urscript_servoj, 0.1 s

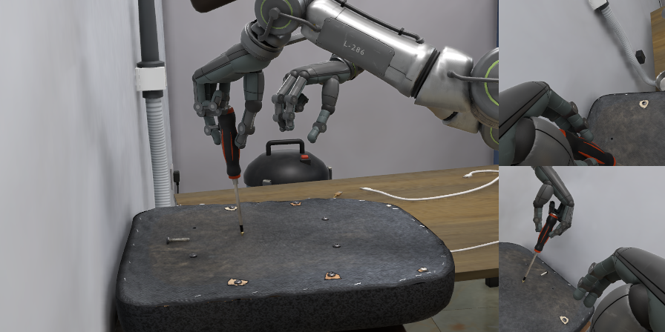R joints 48 12 81 48 -67 -18, 829 -82 374, 27 41 -87, 70 54 47, 44, tips 18 24 148, 28 86 149, 8 86 149, -12 48 79, -26 47 71. L joints 70 17 49 34 -78 -25, 915 173 414, 10 -1 -99, -81 57 -9, 21, tips 18 -36 148, 28 -73 149, 7 -75 149, -12 -48 77, -25 -47 70. Torso joints 480. Camera 677 1450 672, 16 -96 -23, -99 -15 -4
servoj([0.8332, 0.2092, 1.4117, 0.8364, -1.1768, -0.3147]) # right
rq_move(156) # right
set_thumb([0.018, 0.024, 0.148]) # right
set_index([0.028, 0.086, 0.149]) # right
set_middle([0.008, 0.086, 0.149]) # right
set_ring([-0.012, 0.048, 0.079]) # right
set_little([-0.026, 0.047, 0.071]) # right
servoj([1.2225, 0.2947, 0.8543, 0.6001, -1.3536, -0.4281]) # left
rq_move(209) # left
set_thumb([0.018, -0.036, 0.148]) # left
set_index([0.028, -0.073, 0.149]) # left
set_middle([0.007, -0.075, 0.149]) # left
set_ring([-0.012, -0.048, 0.077]) # left
set_little([-0.025, -0.047, 0.070]) # left
set_torso([0.480])

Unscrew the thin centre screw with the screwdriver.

set_middle([0.008, 0.087, 0.148]) # right
set_ring([-0.012, 0.048, 0.078]) # right
set_little([-0.025, 0.047, 0.071]) # right
servoj([1.2225, 0.2945, 0.8498, 0.6005, -1.3496, -0.4309]) # left
rq_move(244) # left
set_thumb([0.020, -0.054, 0.142]) # left
set_index([0.027, -0.066, 0.146]) # left
set_middle([0.007, -0.064, 0.145]) # left
set_ring([-0.012, -0.048, 0.073]) # left
set_little([-0.024, -0.048, 0.067]) # left
